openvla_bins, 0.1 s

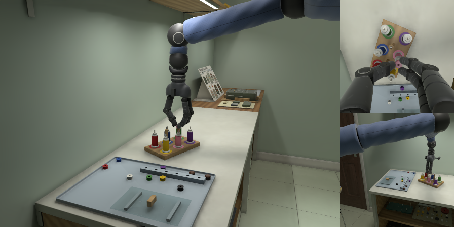R 33 38 1085, 0 96 27, 87 14 -47, 7, tips 0 -16 176, 15 15 178, -15 14 178. Base. Camera 450, -1 -97 -26

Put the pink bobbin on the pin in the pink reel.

128 128 128 128 128 128 0 128 128 128 128 128 128 128 128 128 128 128 128
